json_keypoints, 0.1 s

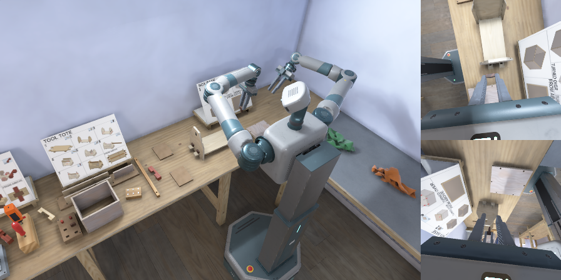R 552 -373 1182, 3 64 -76, -100 5 -1, 30. L 550 -121 1151, 1 20 -98, 100 -4 0, 25. Base. Camera -541 917 2342, 57 -41 -71, -56 -83 3
{"right": {"points": [548.0, -450.4, 1273.6, 577.0, -374.4, 1182.0, 527.1, -372.1, 1181.7]}, "left": {"points": [549.2, -144.6, 1269.0, 572.5, -122.0, 1151.3, 527.7, -120.2, 1151.3]}, "base": [0.0, 0.0, 0.000]}

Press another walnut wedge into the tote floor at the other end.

{"right": {"points": [548.2, -450.0, 1273.7, 577.2, -374.0, 1182.1, 527.3, -371.6, 1181.8]}, "left": {"points": [547.2, -148.7, 1211.6, 558.7, -116.3, 1096.2, 538.7, -115.5, 1096.2]}, "base": [-0.1, -0.2, 0.000]}
